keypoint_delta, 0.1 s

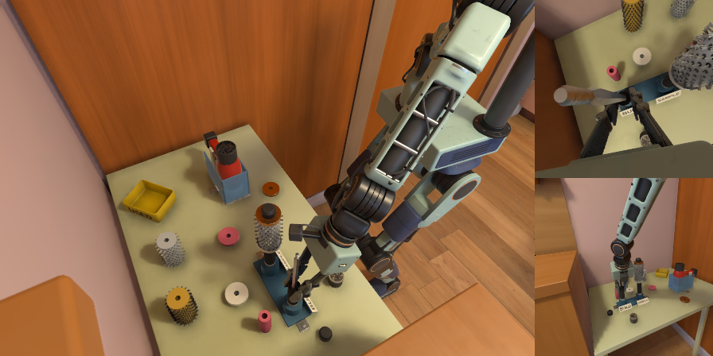R 45 729 320, -41 90 -16, -35 0 94, 25. Camera 1606, -2 76 65, 100 2 0

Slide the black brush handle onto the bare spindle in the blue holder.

R500500500506500482493500517
